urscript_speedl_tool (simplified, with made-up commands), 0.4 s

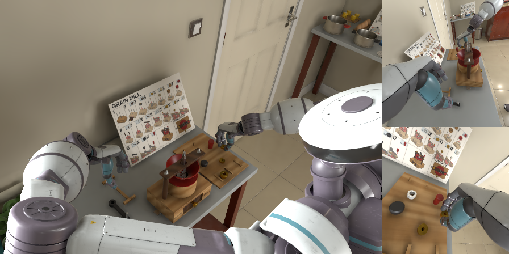R 284 1179 1259, 0 100 1, -49 -1 87, 15, tips 21 41 152, 34 77 154, 8 76 154. L -150 987 856, 29 95 -8, -28 0 -96, 56, tips 21 -20 153, 30 -97 155, 5 -96 155. Base. Camera 1992, 7 65 76, 99 -11 0

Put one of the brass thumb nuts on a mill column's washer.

right: speedl(in_tool([0.110, -0.043, -0.157, 0.02, 0.00, -0.28]), a=5)
right: rq_move(254)
right: set_thumb([-0.005, -0.018, 0.010])
right: set_index([0.002, 0.010, 0.003])
right: set_middle([0.002, 0.010, 0.004])
left: speedl(in_tool([0.000, 0.000, 0.000, 0.00, 0.00, 0.00]), a=5)
left: rq_move(135)
left: set_thumb([0.000, 0.000, 0.000])
left: set_index([0.000, 0.000, 0.000])
left: set_middle([0.000, 0.000, 0.000])
set_base([0.000, 0.000, 0.000])
